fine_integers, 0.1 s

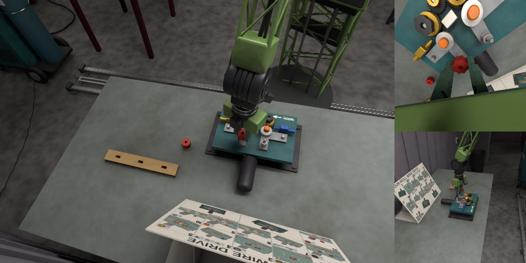R 842 187 949, 0 0 -100, -1 100 0, 31. Base. Camera 1200 421 1648, -34 -42 -84, -67 73 -10
84221,18713,94873,126,-31404,9,3050,0,0,0

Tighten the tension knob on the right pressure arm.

84221,18713,94873,-3021,-31258,7,1859,-6,11,-2
